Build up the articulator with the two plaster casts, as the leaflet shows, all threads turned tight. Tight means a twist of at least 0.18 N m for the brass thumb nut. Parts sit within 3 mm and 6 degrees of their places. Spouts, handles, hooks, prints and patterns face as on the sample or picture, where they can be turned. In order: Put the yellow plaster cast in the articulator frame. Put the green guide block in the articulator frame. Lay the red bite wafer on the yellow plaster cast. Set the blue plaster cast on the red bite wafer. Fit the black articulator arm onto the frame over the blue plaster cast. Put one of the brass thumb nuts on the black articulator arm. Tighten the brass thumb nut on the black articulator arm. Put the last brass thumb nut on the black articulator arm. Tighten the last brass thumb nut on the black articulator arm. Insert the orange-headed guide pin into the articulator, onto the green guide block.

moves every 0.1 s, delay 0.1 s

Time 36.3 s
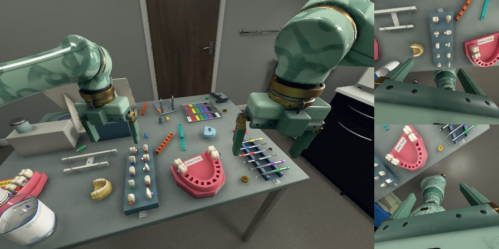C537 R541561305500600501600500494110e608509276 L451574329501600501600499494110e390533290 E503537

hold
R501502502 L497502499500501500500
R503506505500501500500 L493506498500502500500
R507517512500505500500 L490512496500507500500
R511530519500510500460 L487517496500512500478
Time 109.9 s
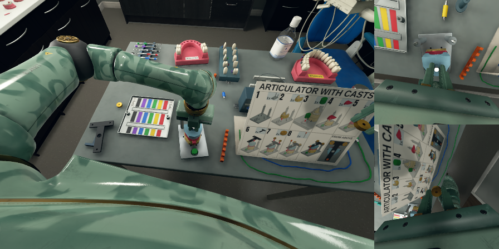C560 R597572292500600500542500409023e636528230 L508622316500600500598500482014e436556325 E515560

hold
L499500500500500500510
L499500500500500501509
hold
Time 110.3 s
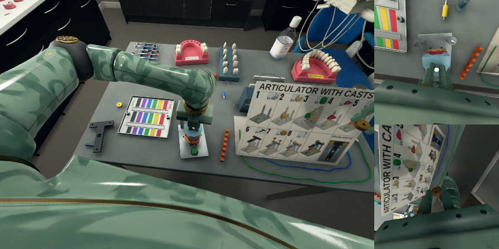C560 R597572292500600500542500409023e636528230 L507622316500600500598500482023e436556325 E515560

hold
L500499499
hold
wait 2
L500491500
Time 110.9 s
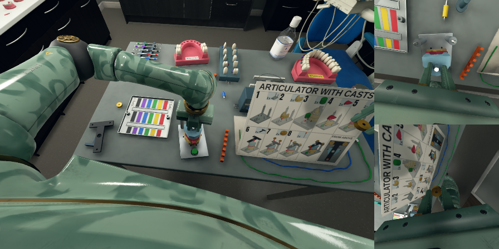C560 R597572292500600500542500409023e636528230 L507622316499600500598501482023e437555325 E515560

L497483500
L484480501500499499500
L469483503500497500500
L457491504500496500500
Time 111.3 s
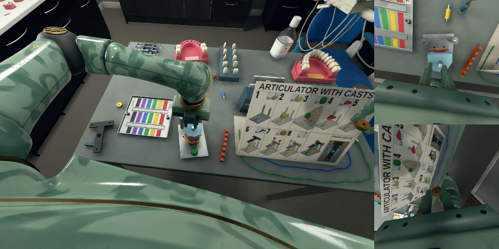C560 R597572292500600500542500409023e636528230 L503616316500600500599500483023e433552325 E515560

L450500505500496500527
L447505505500496500500
L448507504500495501500
L449508504500495501500
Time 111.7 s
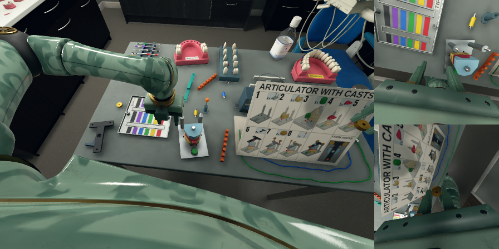C560 R597572292500600500542500409023e636528230 L482616319501600500599499489050e413549321 E515560

L448509505499495500500
L449509505499495500500
L449509504500496501500
L449509504500496501500
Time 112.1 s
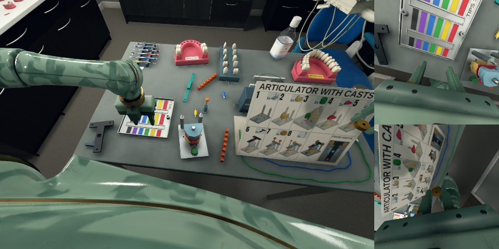C560 R597572292500600500542500409023e636528230 L460620321501600500600499497050e393548308 E515560

L449509505500495500500
L448509505500495500500
L449509504500495501500
L449510505500495501500
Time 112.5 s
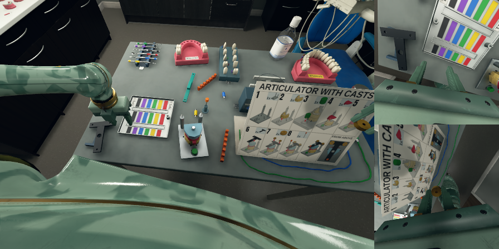C560 R597572292500600500542500409023e636528230 L438624324501600500600499503050e378545293 E515560

L450512505500495500500
L453513504500496500500
L457514504500496500500
L469514503500497500500
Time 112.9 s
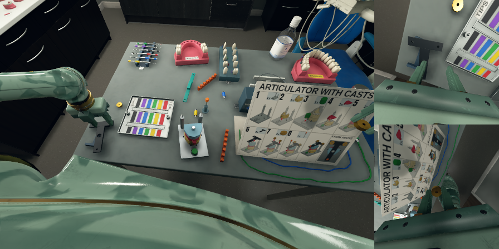C560 R597572292500600500542500409023e636528230 L417630326501600500599499510050e371541282 E515560

L482513501500498501500
L492508500
L498502500501499500500
hold
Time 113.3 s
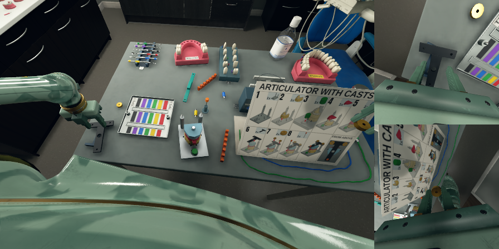C560 R597572292500600500542500409023e636528230 L410634327500600500599500513050e370541279 E515560

L500499500500500500500
hold
L500500500
L500501500
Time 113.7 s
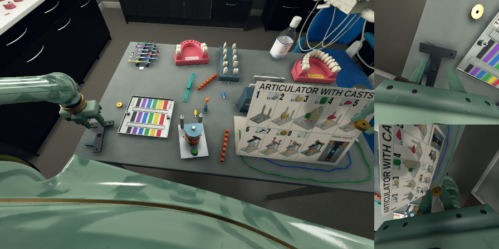C560 R597572292500600500542500409023e636528230 L410634327500600500599500513050e370541279 E515560

L499505500
L498510501
L498514502
L499516502
